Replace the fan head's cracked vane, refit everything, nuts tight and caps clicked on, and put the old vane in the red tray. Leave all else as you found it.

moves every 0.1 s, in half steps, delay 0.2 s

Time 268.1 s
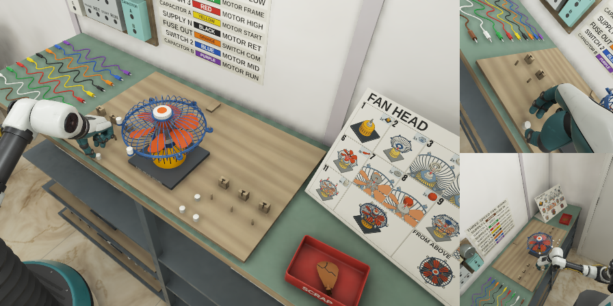C546 R411670416499600500518500598025t515526625i524567626m506567625r490540566l479539560e373639323

R498510500t500506499i499496499m500497499r500500499l500500499
R496518498t500501500i500498500m500499500r500500501l501500500
R496522498t500505499i499497499m500498499r500500499l500500499
R496520498500502498500t500499500i500501500m500499500r500500501l500500501
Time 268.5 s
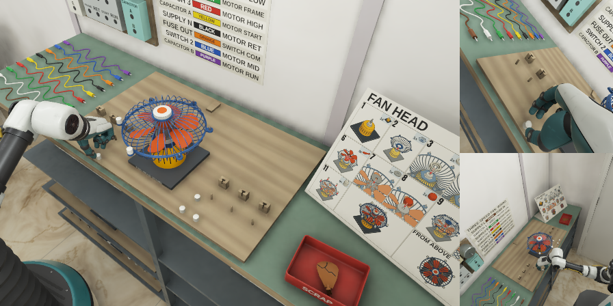C546 R411672416499600500518500598019t515530624i524564625m506565625r490540566l479539559e372639323

R498512500
R498504500500500500500i500501500
R498498502
Rt500504500i500496500m500496500
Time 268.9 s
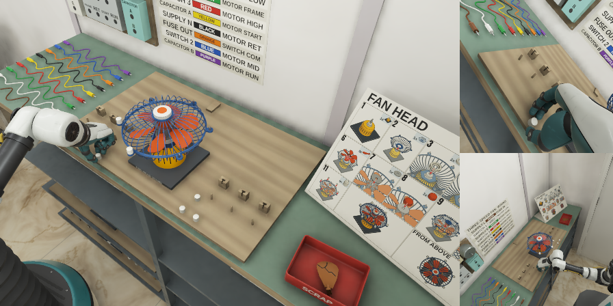C546 R410676416500600500519500598020t515529624i523564625m506564625r490540566l478539560e370640323

hold
Rt500504500i500496500m500496500
Rt500504500i500495500m500496500
Rm500496500
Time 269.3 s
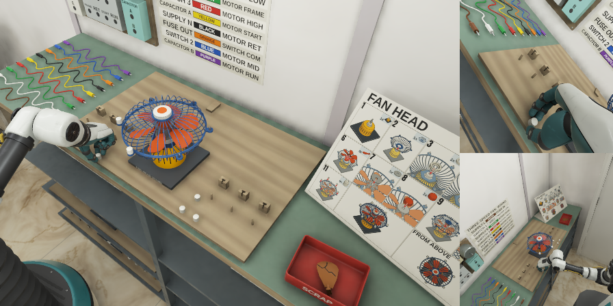C546 R410676416500600500519500598013t515533624i523561625m506560625r490540567l478539560e370640323

Rt500503500i500495500m500496500
Rt500499500i500495500m500501500
Ri500496500m500501500
Rt500505499i500499499m500497499r500500499l501500499
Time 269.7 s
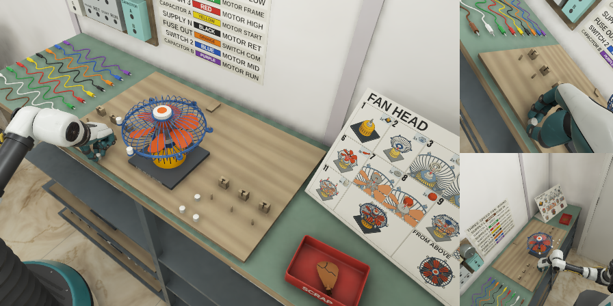C546 R410676416500600500519500598008t515534625i524556626m506558626r490540567l478539560e370640323

Rt501511497i499498498m500495498r500500497l501500497
Rt501508498i499500499m500497499
Ri499498499m500497499r500500497
Rt501507498r500500497l500500497
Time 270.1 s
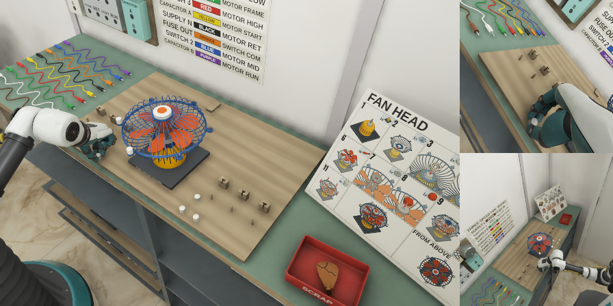C546 R410676416500600500519500598006t515535624i524556625m506557625r490540564l479539558e370640323

Ri499496499m500496498r500500497
Rr500500497
R498494502r500500497l501501498
R498476506500502500500
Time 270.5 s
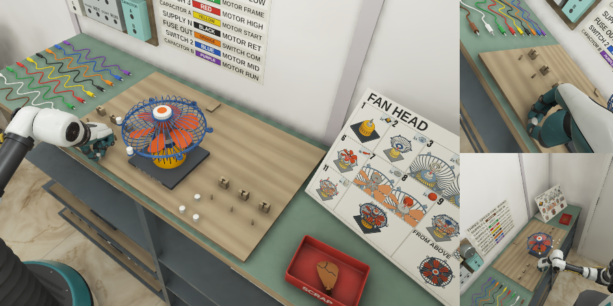C546 R410676416500600500519500598006t516535624i523556625m507557625r490540561l479539555e370640323

R500454512500508500500
R505434530500518500500t500507498r500501498l500501498
R515424548500528502500
R535424557500534504500t500508498
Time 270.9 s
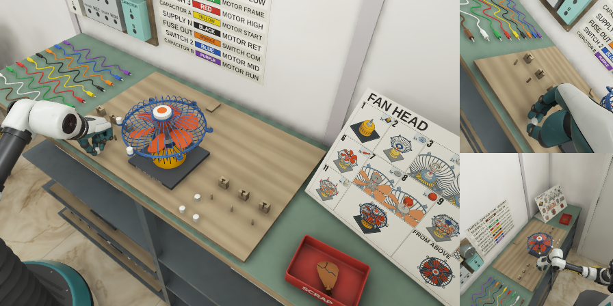C546 R411667419499600501525499597006t516535624i523556625m507557625r490540559l479540553e370640327

R555430559498536506500t500507498i500497499r499501499l500501499
R571442553498536508500
R575450545498536508500t501507498r499502499
R571452537500536504500
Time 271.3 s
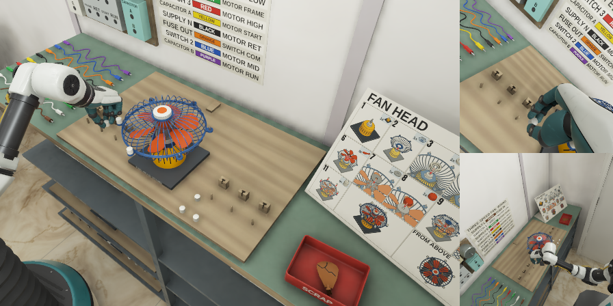C546 R422653431495600501549502587006t515535624i524556625m507557625r490541557l479541551e376638347

R563450535500538502500t501508497m499495498
R555448535500534498500t501510497i499496498
R553446535500530492500t501511497m499494498
R554462525496520488500t501510497r500501499
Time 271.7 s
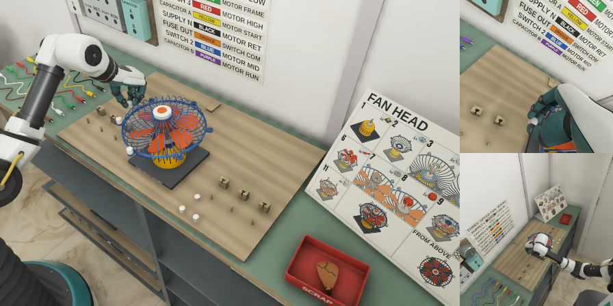C546 R437643439492600502571504571006t515536624i524556625m506557625r490543556l478542551e383632362

R550482513494508488500
R530494505i499495499
R508496500500500496500t501508498i499496499m500495498
Rt500506498i499497499m500496498
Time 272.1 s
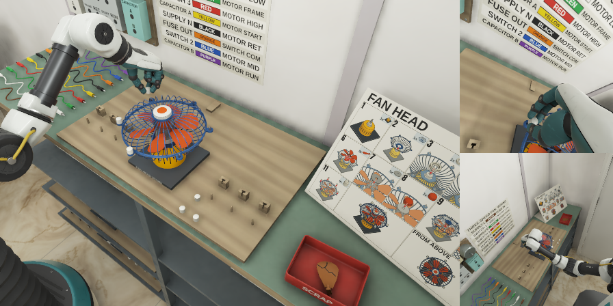C546 R447639442499600500577501564005t516536624i524556625m506557625r490543556l478542551e386627370

hold
hold
hold
R498510498
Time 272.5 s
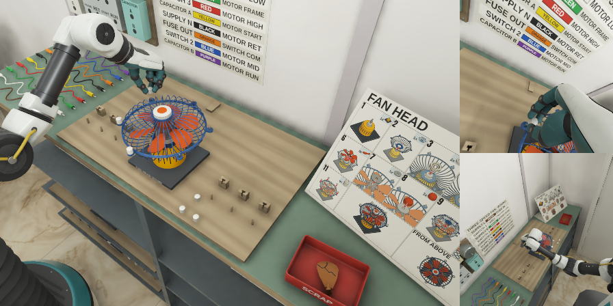C546 R447638442500600500577500564006t515535624i524556625m506557625r490543556l478542551e386627370

R498520496
R496518496
R496510500
R496508500
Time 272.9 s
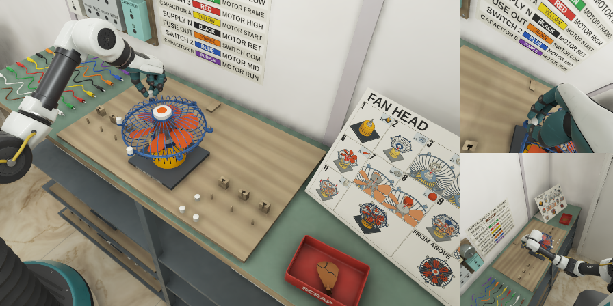C546 R447642442500600500577500564006t515535624i524556625m506557625r490543556l478542551e385628369

R496508498
hold
R498498500
hold
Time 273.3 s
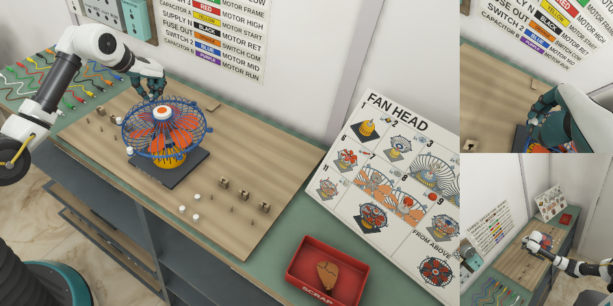C546 R447644442500600500577500564006t515536624i524556625m506557625r490543556l478542551e384629368

hold
hold
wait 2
R496494498
hold
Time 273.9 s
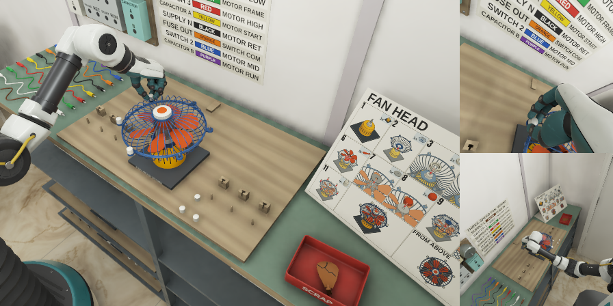C546 R447644442500600500577500564006t515535624i524556625m506557625r490543556l478542551e384629369

R498496498
hold
hold
Rt500504499i500499500m500498499
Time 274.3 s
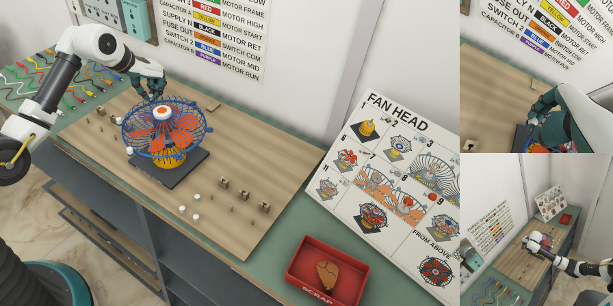C546 R447644442500600500577500564006t515535624i524556625m506557625r490543556l478542551e384629368

Rt500501500i500499500m500499500
Rt500498500i500502500m500502500
Rt500496500i500504500m500504500
Rt500493500i500509500m500508500r500499502l500499502
Rm500507500r500500504l500499504
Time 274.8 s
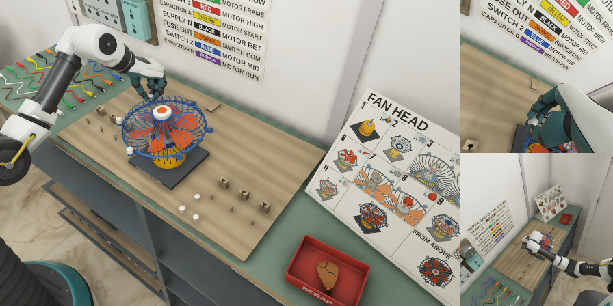C546 R447644442500600500577500564009t515534624i524557625m506558625r490543556l478542551e384629368

Rt500497500m500504500r500499504l500499503
Rr500497504l501499505
R496494498r500497504
R496490498r500499504l501499504
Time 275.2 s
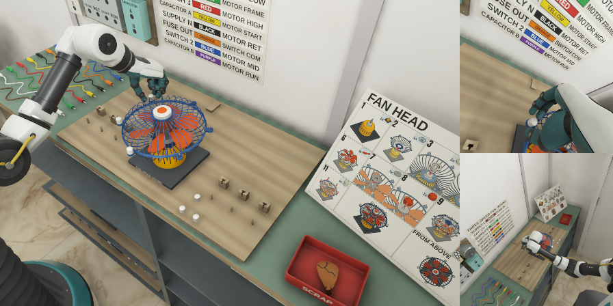C546 R447644442500600500577500564022t515528624i524565625m506565625r490542560l478541554e384629368

R498486500r500501503
R498484500r500500502
R498486500r500500502l500500501
R498486500
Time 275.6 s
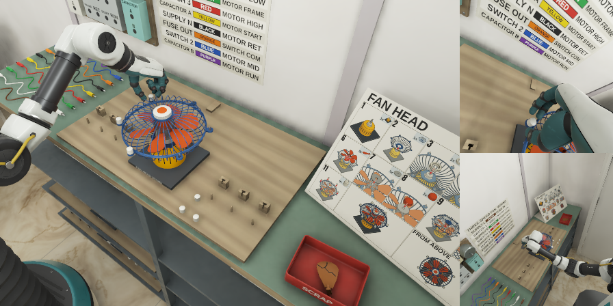C546 R447642442500600500577500564022t515528624i524565625m506565625r490541564l479539559e385628369

R500488502
R504490502
R506492504
R506492506
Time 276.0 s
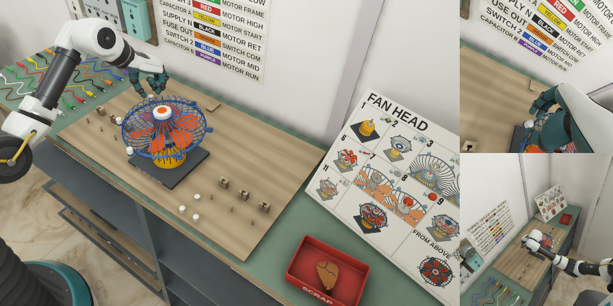C546 R448641442500600500577500564022t515528624i524565625m506565625r490540566l479539560e386627370

R506494506
R506496504
R506498504
R506496506
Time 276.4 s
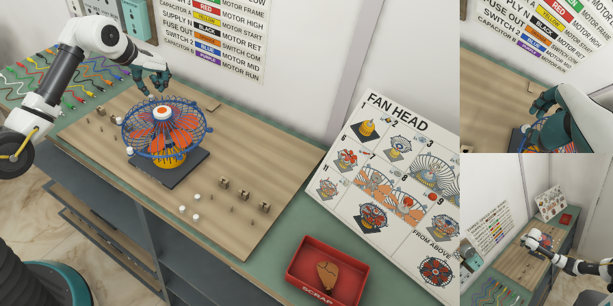C546 R450640444500600500577500564022t515528624i524565625m506565625r490540566l479539560e387626371

R504498506
R502502504
R500504502
R500504500
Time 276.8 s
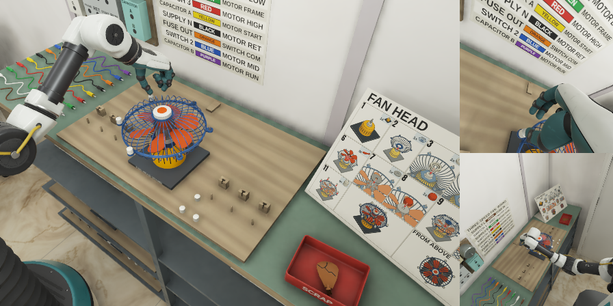C546 R451640445500600500577500564022t515528624i524565625m506565625r490540566l479539560e387625372

R498506498
R498510498
R498514498
R498518498
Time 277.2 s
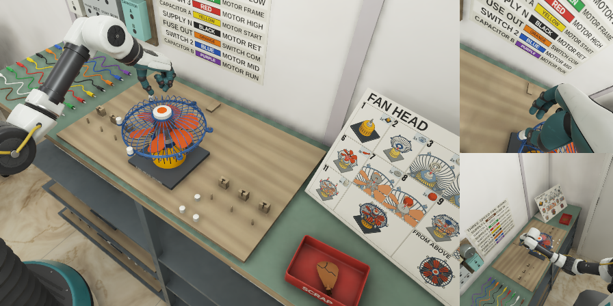C546 R452641445500600500577500564022t516528624i524565625m506565625r490540566l479539560e387625372

R498520498
R498524498t499500501
R498528500
R498532500
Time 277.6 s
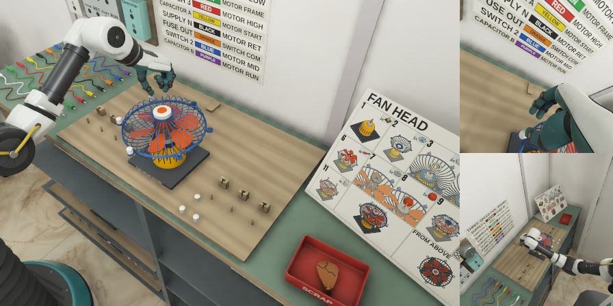C546 R452641445500600501577500564022t516529624i524565625m506565625r490540566l479539560e387625372

R500500502t498499501
R500500500
hold
Rt500500499
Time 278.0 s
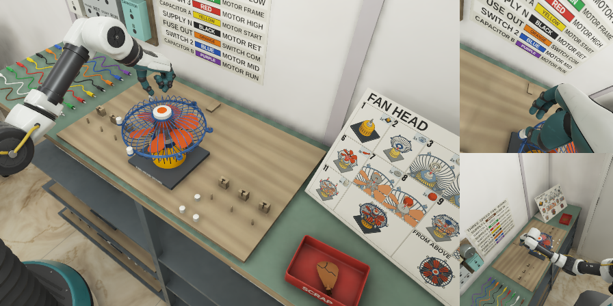C546 R452641445499600500577501564022t515529625i524565625m506565625r490540566l479539560e388624373

Rt500501499
Rt500501499
R494500498
R496496498
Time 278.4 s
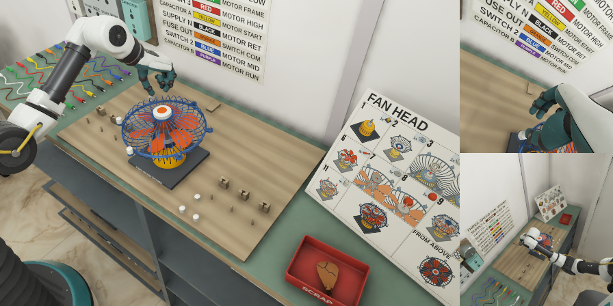C546 R452641445499600500577500564022t515528624i524565625m506565625r490540566l479539560e387624373

R496486498t500498500i500501500m500501500
R498466494
R502450480502504498500i500501500
R513448450502510498500
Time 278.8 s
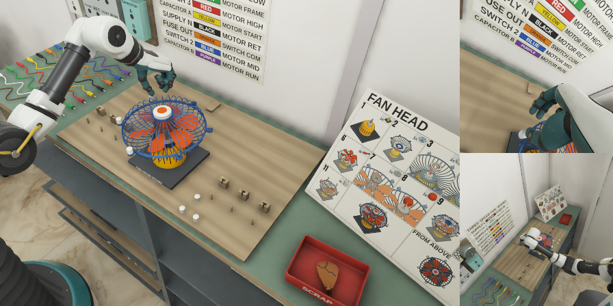C546 R452640445499600500577500564023t515528624i524566625m506566625r490540566l479539560e388624373

R525456422502514498500
R532470403502516498500
R534482397498516498500
R534490393496516496500
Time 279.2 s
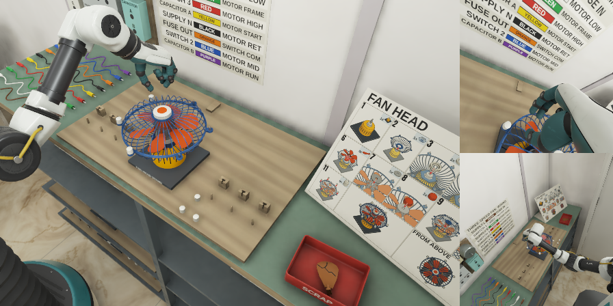C546 R456630433501600502582498558025t515527624i524566625m506566625r490540566l479539560e396624359

R534498397494514496500
R534510399492514498500
R536520401490514498500
R538532405488514498500
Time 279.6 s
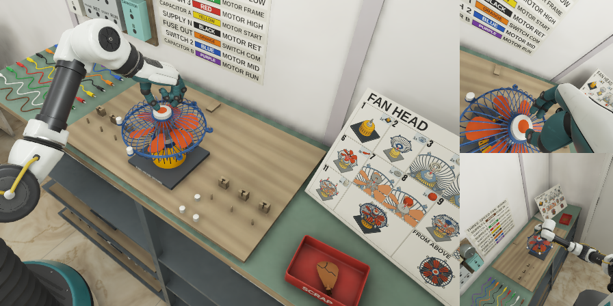C546 R464630410504600498588497548025t515527624i524566625m506566625r490540566l479539560e407617332

R540544413490512500500
R539560423492510502500
R535572433
R533582437500502502500
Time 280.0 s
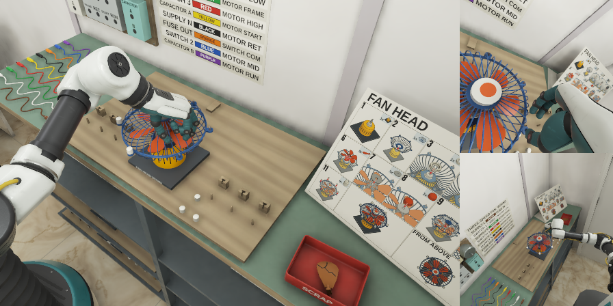C546 R473639389504599490592500540025t515527624i524566625m506566625r490540566l479539560e414599309

R529586438504500502500
R521586440510498502500
R515580442512496502500
R509562452512494502500
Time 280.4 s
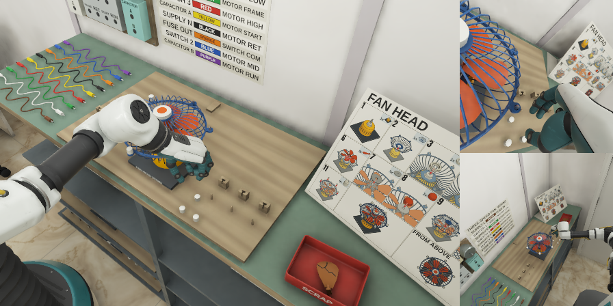C546 R480657376502600491592502538025t515527624i524566625m506566625r490540566l479539560e414591301

R503542468512496502500
R498518486506498500500
hold
hold
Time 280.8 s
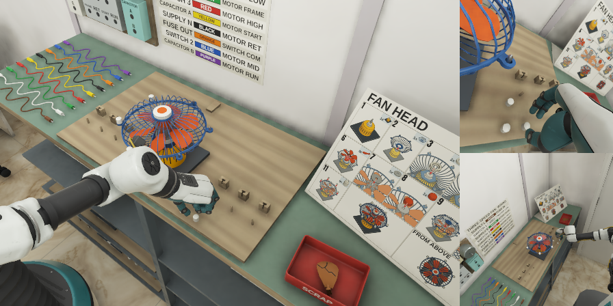C546 R482670367500600500591500541025t515527624i524566625m506566625r490540566l479539560e412591298

hold
R498496500
R498500500t501501500i500499500m500499500
R498510498t501506499i499497499m500497499r500500499l500500499
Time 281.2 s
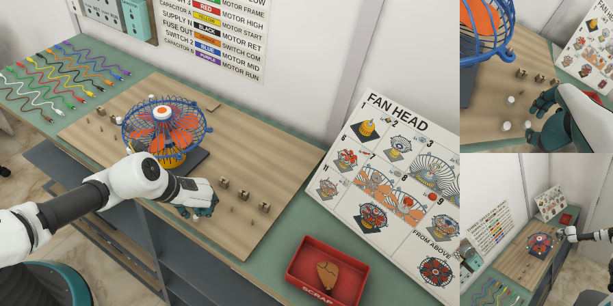C546 R482670367501600500591500542025t515527624i524566625m506566625r490540566l479539560e412591298

R496520500t500501500i500499500m500499500r500500501l501500500
R494522500t500504499i500498499m500498499r500500499l500500499
R494516502t500498500i500501500m501500500r500500501l500500501
R496506502t500503500i500499500m500498500r500500499l500500499
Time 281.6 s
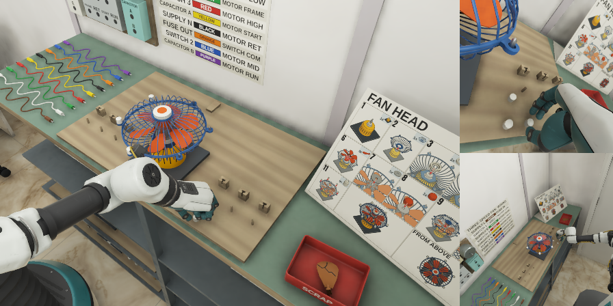C546 R482674366500600500591500542020t515530624i524565625m506565625r490540566l479539559e408598298

Rt501507499i499497500m500497499r500500497l500500497
Rt501509498i499496499m500496498l501500497
Rt500502501i500497501m500496501r500500501l500500501
Ri501498501
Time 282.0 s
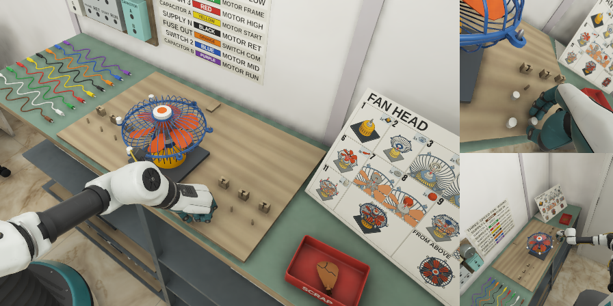C546 R481676367501600500591500542011t516535623i523562625m506561624r490540563l478539557e408601299

R498496500t499493502i501498501
Ri500495500m500495500
Ri500494500m500494500
Ri500494500m500494500
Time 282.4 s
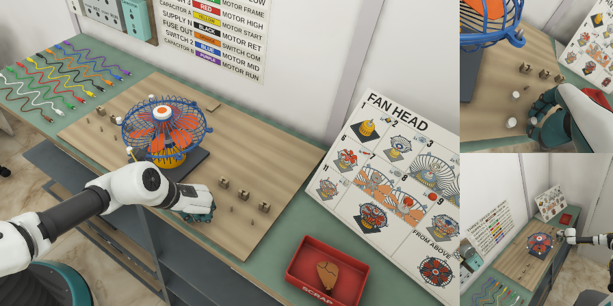C546 R481676367501600500591500542013t515531625i524559626m506558626r490540566l478539559e408600299

Ri500494500m500494500
Rt500505499i500498499m500499499
Rt501510498i499497498m500497498r500500499l501500499
Rt501515496i499496497m500496497r500500497l501500497
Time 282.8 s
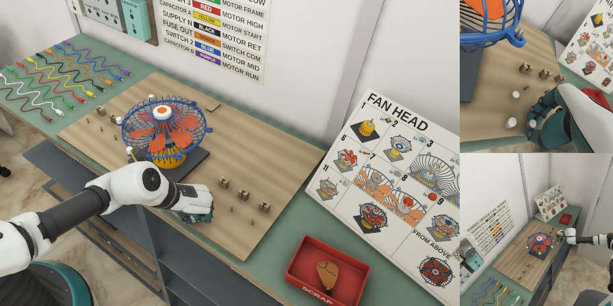C546 R481676367501600500591500542008t515529625i524553626m506552626r490540566l478539559e408600299

Ri498495498
Rt501511497i498494498m499494497r500500497
Rr500500497l501500498
Rl501501498
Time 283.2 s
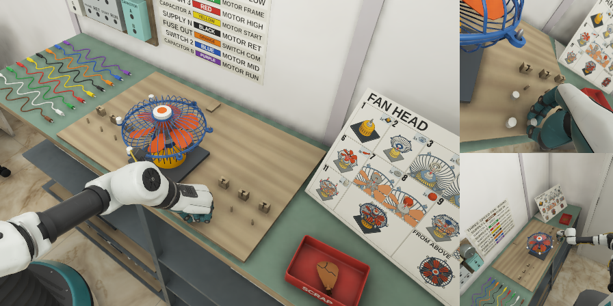C546 R481676367501600500591500542005t515533624i523554625m507552625r490540563l479539557e408600299

Rr500500497l500501498
Rr500500497l500500498
hold
R498498502m500495498r500501498l500501498
hold
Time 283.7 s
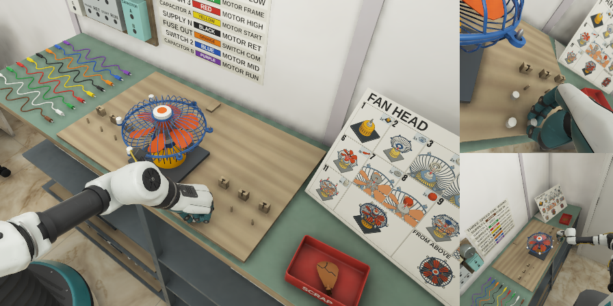C546 R481676367501600500591500542005t515533624i523554625m506552625r490540559l479540554e408600299

hold
Rt500511497r500501499l500501499
hold
R498494502
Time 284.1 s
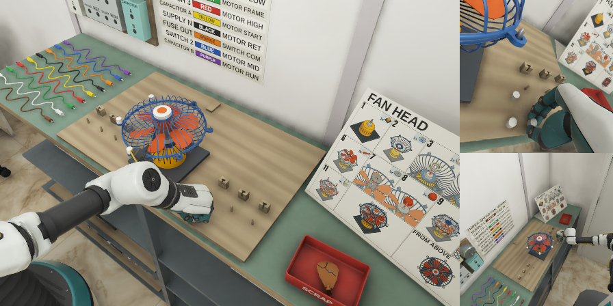C546 R481676367501600500591500542005t515533624i523554625m506552625r490541558l479541552e407601299

R498480504500502500500r499501499l500500499
R500460508498504500500
R502442524496510500500
R501426540494516500500
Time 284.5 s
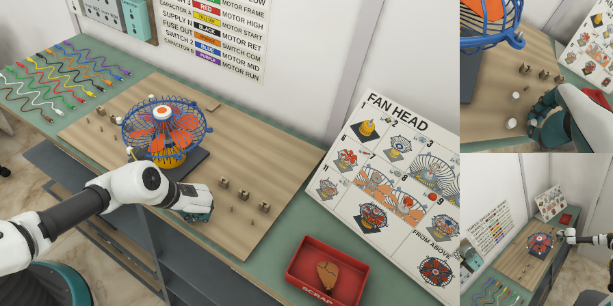C546 R482673367501600500591500541005t514533624i523554625m506552625r490542556l478542551e410597298

R501418550494520500500
R501412554496520500500
R499410558498520498500
R497412558500518498500
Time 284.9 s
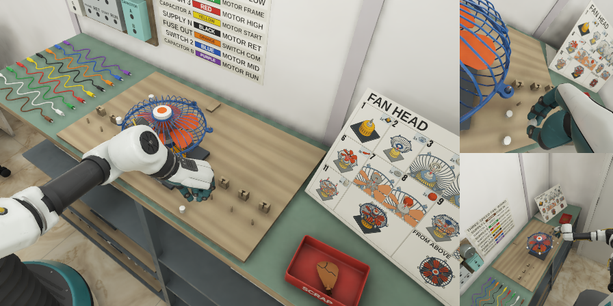C546 R482658375501600496596501529005t514533624i523554625m506552625r490542556l478542551e413597305

R493422564502520498500
R493430572504522498500
R491444584506522498500
R488456592508522498500
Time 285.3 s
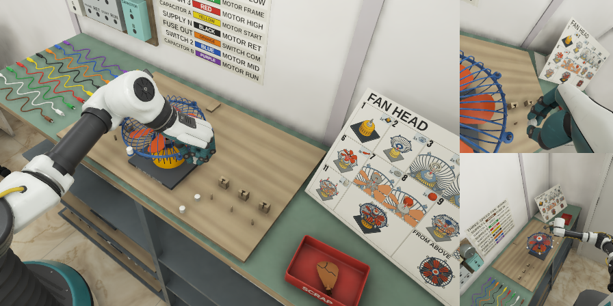C546 R482641389501600497599499515005t514533624i523554625m506552625r490542556l478542551e411611324

R488470598506524498500
R490482600504524500500
R490492602502526500500
R488498600500526500500
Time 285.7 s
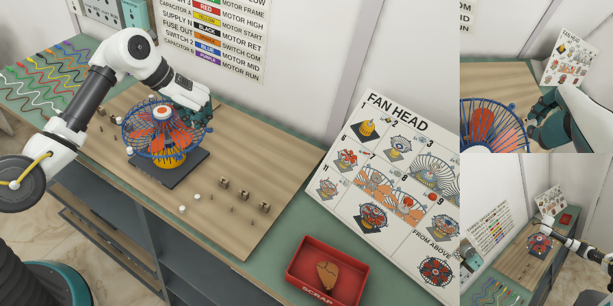C546 R480632409501600502600499497005t514533624i523554625m506552625r490542556l478542551e404617358

R484508596498526500500
R482516590498526500500
R485522572498524500500
R487526550498520500500
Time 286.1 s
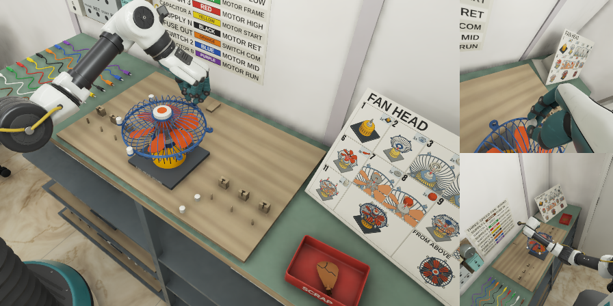C546 R478634430500600501598500478005t514533624i523554625m506552625r490542556l478542551e396608385

R490518526498514500500
R494506508
hold
hold
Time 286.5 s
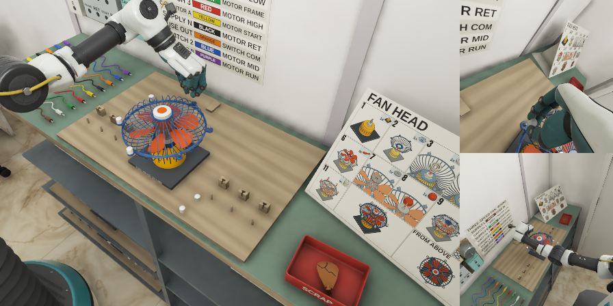C546 R476638440500600500594500466005t514533624i523554625m506552625r490542556l478542551e394600393

hold
hold
hold
R496496496
hold
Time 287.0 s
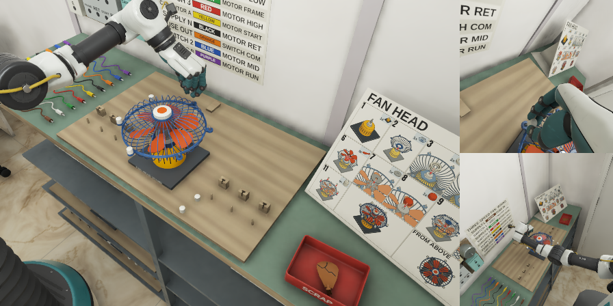C546 R476639440500600500594500466005t514533624i523554625m506552625r490542556l478542551e394600393

hold
hold
R498508498
R498518498
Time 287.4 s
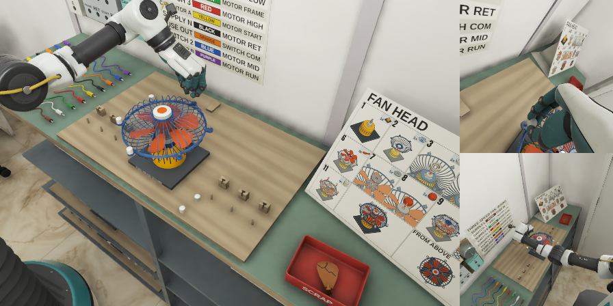C546 R476639440500600500594500466005t514533624i523554625m506552625r490542556l478542551e394600393

R498516496
R498510498
R498508498
R496506500
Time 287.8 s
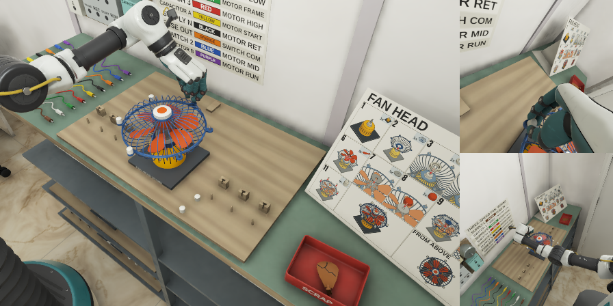C546 R477643439500600500594500466005t514533624i523554625m506552625r490542556l478542551e394601393

R496502498
hold
Rt501511497i500495498m499494497r500501500
hold
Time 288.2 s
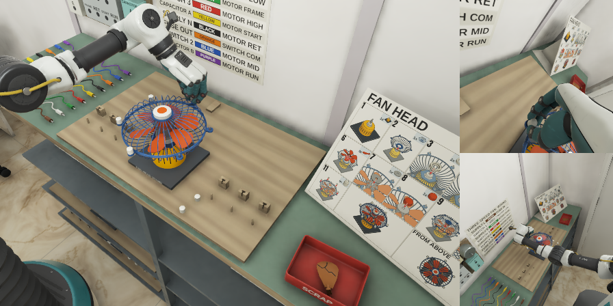C546 R477644439500600500594500466005t514533624i523554625m506552625r490542556l478542551e394601393

Rt501508498i499496499m500496498
Rt500502499i499499499m500499499
Rt500499500i499501500m501501500r500499500
Rt500497500i500503500m500503500
